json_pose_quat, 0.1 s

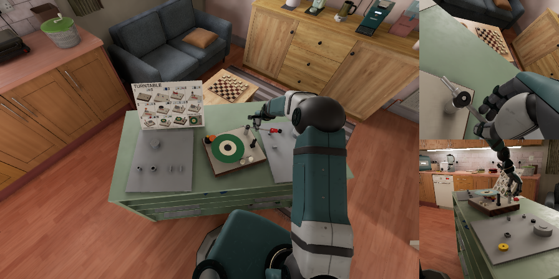R 617 292 124, -19 -11 -98, 87 44 -22, 13, tips 16 33 125, 24 61 125, 7 61 125. Base. Head 32 58. Camera -1 210 903, 45 28 -85, 53 -85 0
{"arm": {"position": [0.617, 0.292, 0.124], "rotation": [0.055, -0.518, -0.848, 0.097], "gripper": 0.013, "thumb": [0.016, 0.033, 0.125], "index": [0.024, 0.061, 0.125], "middle": [0.007, 0.061, 0.125]}, "base": [0.000, 0.000, 0.000], "head": [0.558, 1.012]}

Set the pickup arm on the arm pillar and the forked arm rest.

{"arm": {"position": [0.617, 0.291, 0.123], "rotation": [0.099, -0.520, -0.834, 0.157], "thumb": [0.016, 0.032, 0.124], "index": [0.024, 0.060, 0.126]}, "head": [0.561, 1.012]}
